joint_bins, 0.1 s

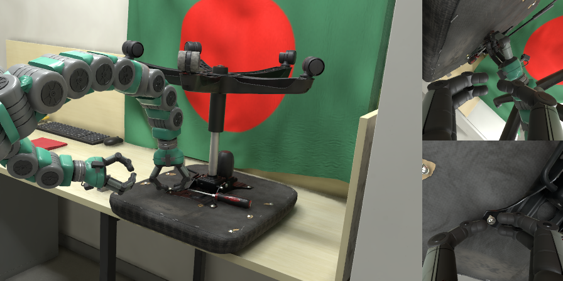R joints 2 21 4 11 -7 22 58, 809 -326 76, 12 -7 -99, 42 -90 12, 15, tips 0 -17 129, 12 15 130, -12 15 131. L joints -30 16 -11 30 4 -24 -115, 682 -267 157, 75 -65 -13, 57 53 63, 12, tips 0 15 129, 12 -14 130, -12 -14 130. Camera -406 -931 591, 90 36 -25, 39 -92 7

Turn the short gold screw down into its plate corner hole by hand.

131 129 126 127 130 129 84 29 128 128 128 128 128 128 128 128 128 128 128 128 128 128 128 128 25 128 128 128 128 128 128 128 128 128
